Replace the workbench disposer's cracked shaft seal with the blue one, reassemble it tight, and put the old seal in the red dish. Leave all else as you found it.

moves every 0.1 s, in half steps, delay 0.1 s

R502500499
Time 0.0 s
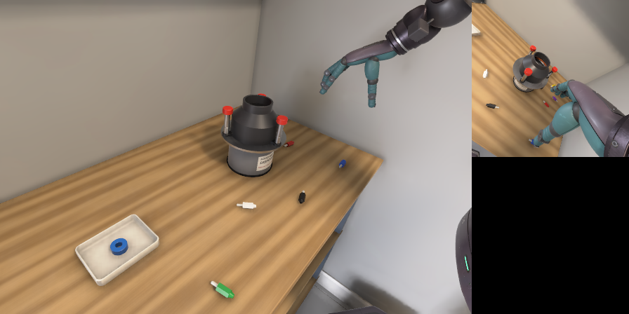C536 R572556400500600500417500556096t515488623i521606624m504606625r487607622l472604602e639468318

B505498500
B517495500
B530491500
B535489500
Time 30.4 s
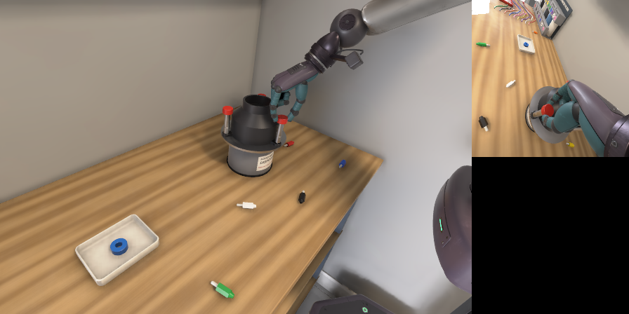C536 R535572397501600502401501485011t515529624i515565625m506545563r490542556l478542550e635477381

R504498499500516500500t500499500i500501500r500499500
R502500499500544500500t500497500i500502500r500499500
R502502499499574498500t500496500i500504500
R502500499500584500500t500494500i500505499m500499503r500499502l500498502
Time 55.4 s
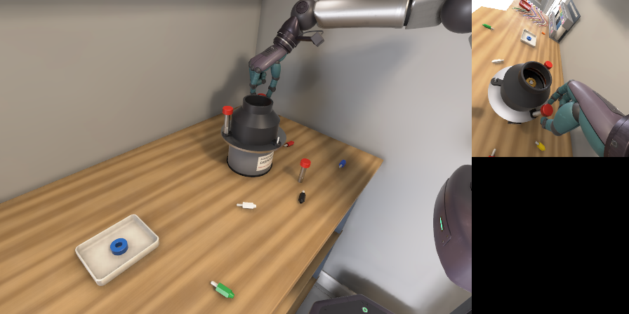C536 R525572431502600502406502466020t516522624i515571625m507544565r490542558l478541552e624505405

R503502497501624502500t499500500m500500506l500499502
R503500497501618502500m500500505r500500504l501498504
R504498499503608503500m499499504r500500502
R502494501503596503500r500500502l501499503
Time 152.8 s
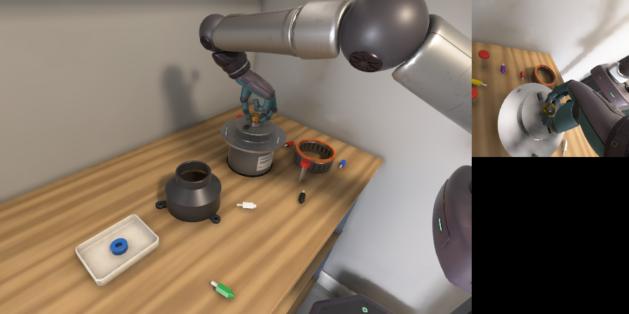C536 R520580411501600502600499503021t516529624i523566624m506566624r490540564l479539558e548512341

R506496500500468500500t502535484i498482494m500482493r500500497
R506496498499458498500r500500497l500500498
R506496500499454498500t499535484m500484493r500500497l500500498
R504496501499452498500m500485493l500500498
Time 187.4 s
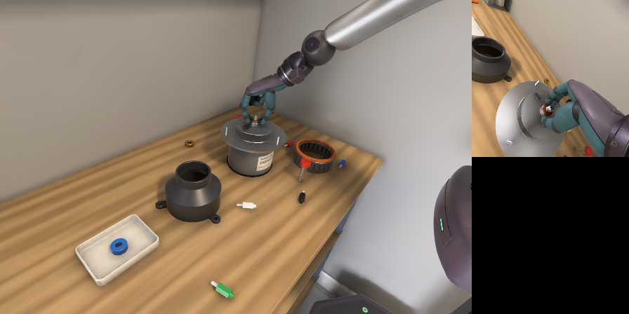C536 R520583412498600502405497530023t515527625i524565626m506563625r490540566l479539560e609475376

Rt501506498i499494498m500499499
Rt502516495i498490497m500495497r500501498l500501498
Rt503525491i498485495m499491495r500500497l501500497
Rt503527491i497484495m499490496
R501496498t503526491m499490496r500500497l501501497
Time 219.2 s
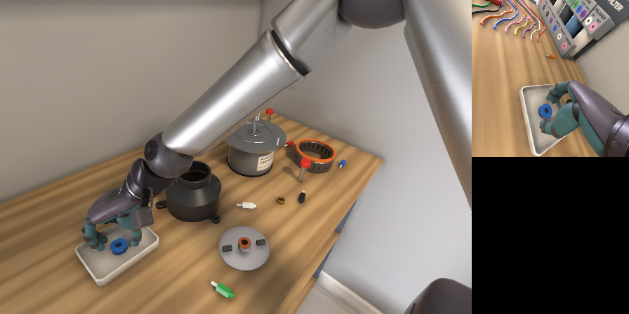C536 R450615329500600500400500492046t515516624i524578625m506578626r490540566l479540560e536497327

hold
hold
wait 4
R499500498
hold
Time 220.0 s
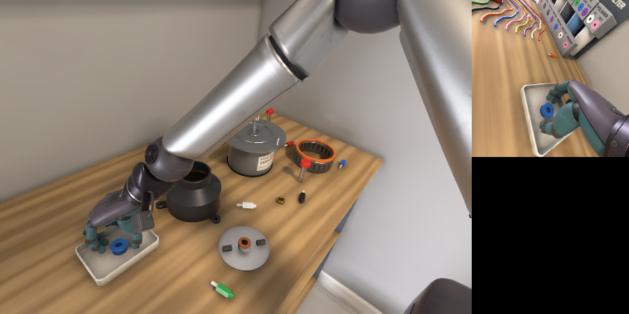C536 R450616329500600500400500492046t515516624i524578625m506578626r490540566l479540560e536499328

hold
hold
Rt500505501i500494500m500494500
Rt500511501i500488500m500488500
Rt500511500i500488500m500487500
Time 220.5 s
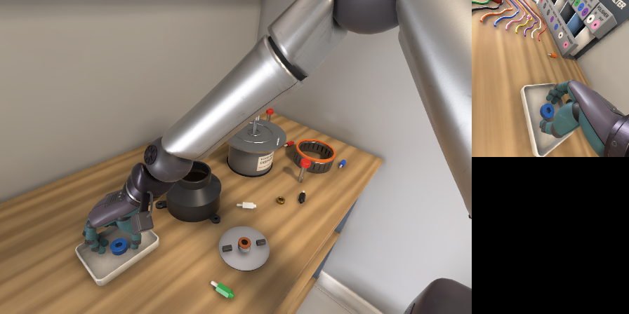C536 R449616329500600500400500492042t515518624i524575625m506575626r490540566l479540560e535499328

Rt500512500i500488500m500487500
Rt500510500i500495500m500494500
Rt501506498i499498499m500497498
Rt502518494i498494497m499492495r500500497l500500498
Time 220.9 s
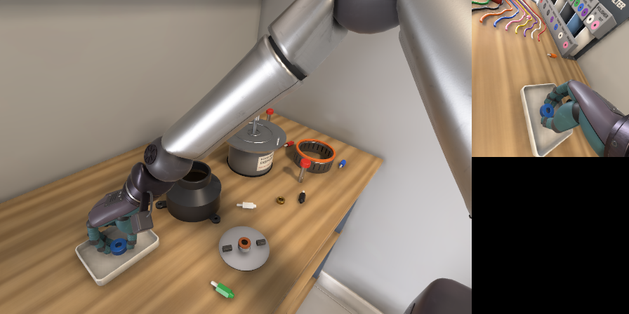C536 R449616329500600500400500492025t514525626i525565626m506565627r490540566l479540560e535499328

Rt503528489i498487495m499487493
R502494499t503531488i498485495m499485493r500500497l500500497
R502474499i498484495m500485494r500500497
R502446499r500500497l501501498
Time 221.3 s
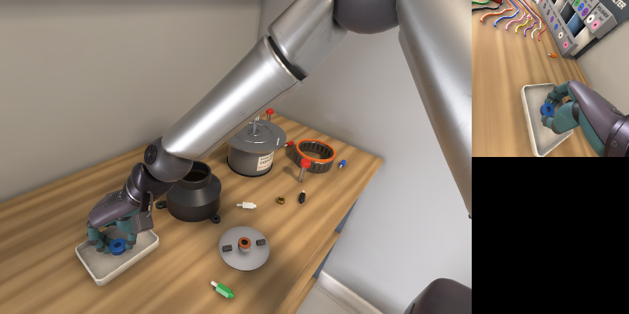C536 R449616329500600500400500492022t515528624i524565625m506565625r490540563l479540557e535499328

R502412499r500500497l501501498
R502388499r500500497l501501498
R502372499
R502368499m499484493r500501497l500500498
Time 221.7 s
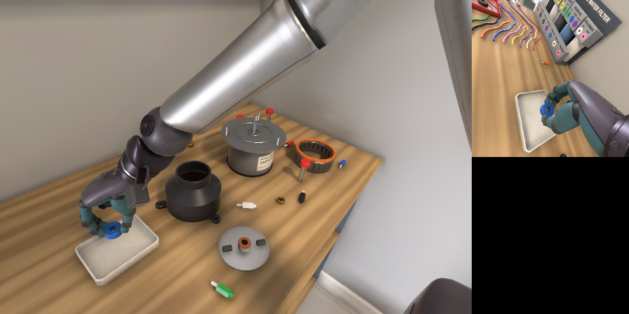C536 R449600329500600500400500492022t515528624i525565625m507565625r490540560l479541554e539489322

R502368499
R502376499l500500498
R502396499
R502420499r499501499l500501498
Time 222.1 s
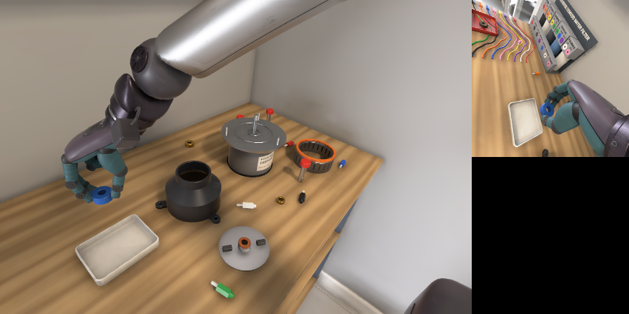C536 R449577329500600501400500492022t515528624i524565625m506565625r491541557l479541552e545477311

R502454499
R501478502
Ri497483494r500501499
hold
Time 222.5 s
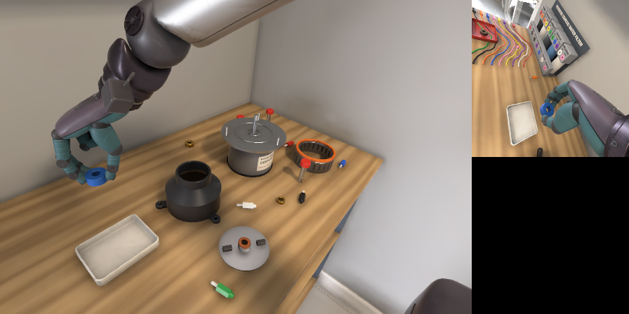C536 R449569329500600500400500492022t515528624i524565625m506565625r490542557l478542551e547473306

hold
B500499500
B499494500
B498485500
B497473500
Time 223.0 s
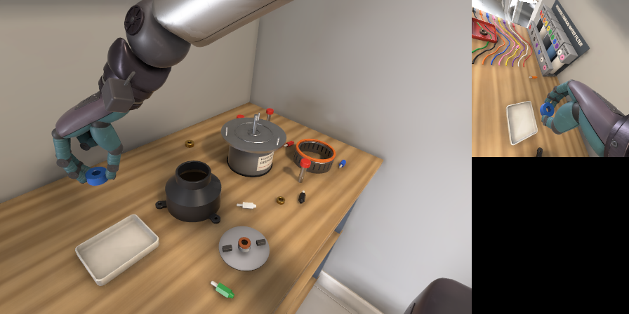C536 R450569330500600500400500492022t515528624i524565625m506564625r490542556l478542551e548473307

B496462500
B495453500
B494445499
B493439499
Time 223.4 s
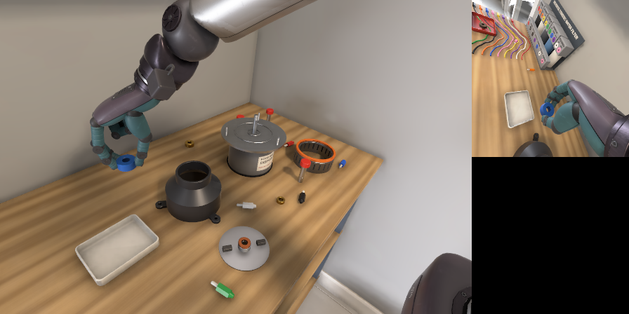C536 R460569341500600500400500492022t515528624i524565625m506564625r490542556l478542551e558473318

B493436500
B493434500
B492433499
B492434499
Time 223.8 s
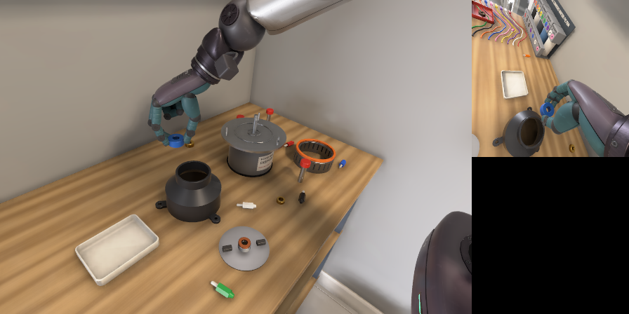C536 R478569362500600500400500492022t515528624i524565625m506564625r490542556l478542551e576473339

R504498499t501529489m499485494r500501500 B493438500
B494444500
B495451500
B495459500
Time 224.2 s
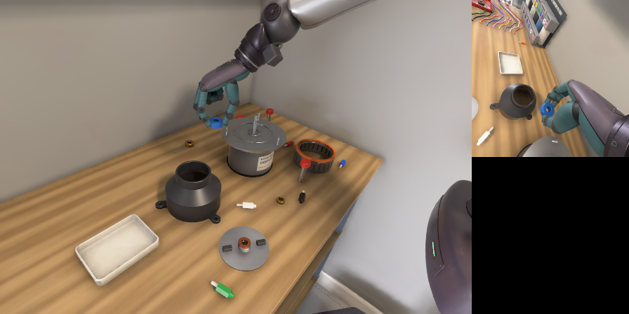C536 R496569383500600500400500493022t514528624i524565625m506565625r490543556l478542551e593473359

B496469500
B497480499
B499491499
hold
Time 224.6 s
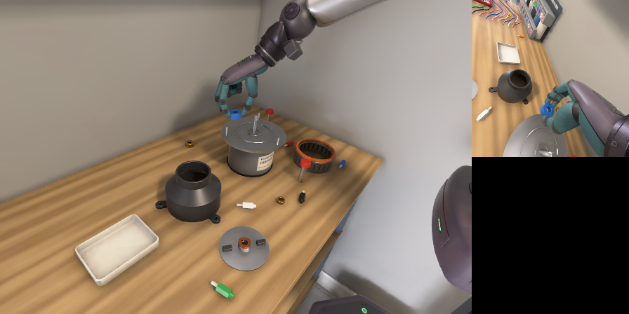C536 R505569394500600500400500493022t514528624i524565625m505565625r490543556l478542551e603473370

hold
R514496513500504500500 B500500500
R530494529500508500500
R548494552500514500500
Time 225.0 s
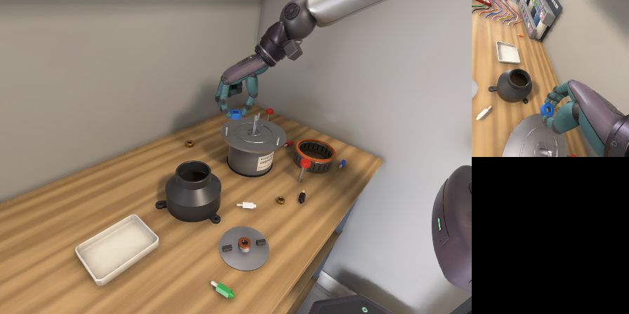C536 R505569394500600500400500493022t514528624i524565625m505565625r490543556l478542551e603473370

R557494562500518500500
R561498567500520500500
R558506564500518500500t504528489
R543520545500512500500
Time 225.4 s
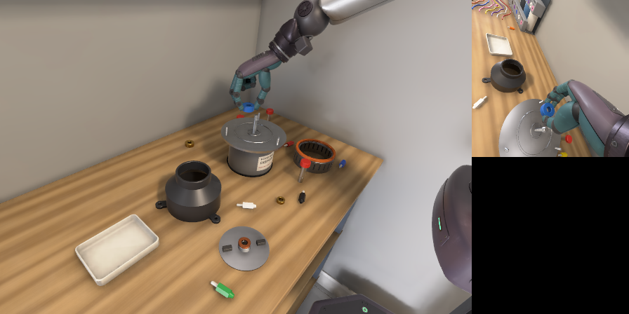C536 R515569405500600500400500503022t514528624i524565625m505565625r490543556l478542551e609472371

R525532525
R510526508500502500500
hold
hold
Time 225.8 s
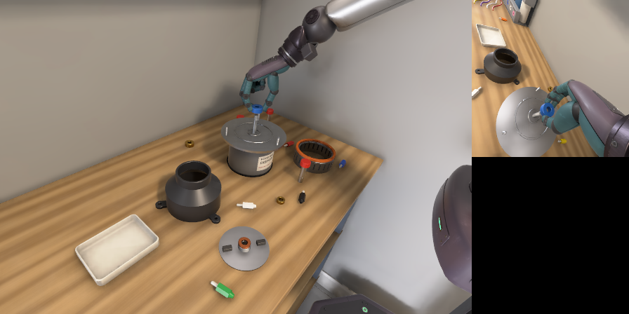C536 R520573411500600500400500509022t515528624i524565625m505564625r490543556l478542551e611473374

hold
R501508498
R504516499
R504524499
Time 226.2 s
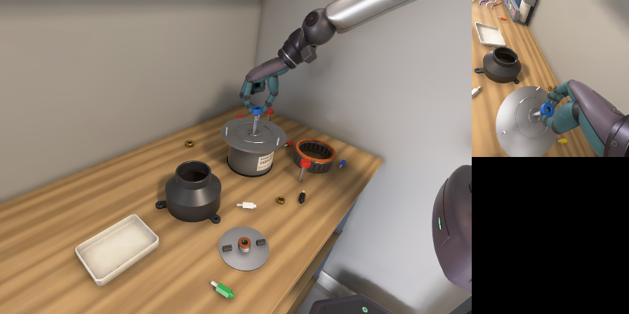C536 R520574411500600500400500509022t515528624i524565625m505564625r490543556l478542551e611473374

R504526499
R502536499
R502546499
R504558499
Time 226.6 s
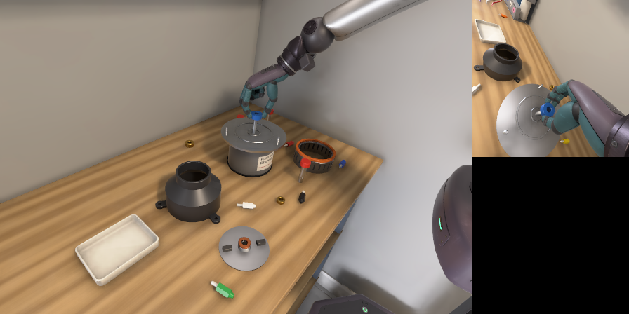C536 R520579411500600500400500509021t514528624i524565625m505563625r490543556l478542551e610475377

R503562497
R503560497
R503554497
R503540497
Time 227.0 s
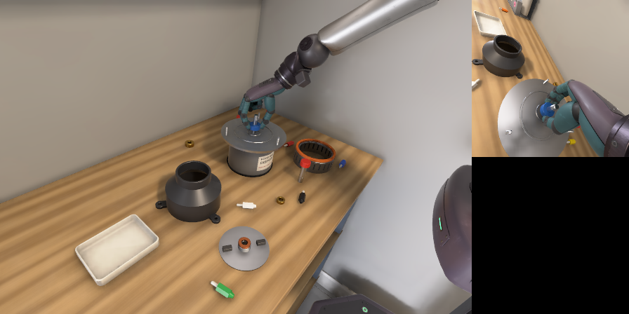C536 R520588411500600500400500509021t514528624i524564625m505563625r490543556l478542551e609479382

hold
Rt505530489i497486496
hold
hold
Rt502516496i499492498m500493498
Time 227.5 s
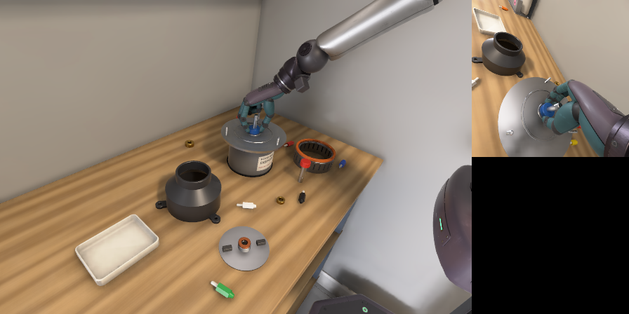C536 R520589411499600501400499509021t514527624i524564625m505562624r490543556l478542551e608481383

Rt500499500i501500500m500499500
Rt500498500i501502500m500502500
Rt500496500i500504500m500505501
Rt501491500i500511500m500513502r500499502l500499501
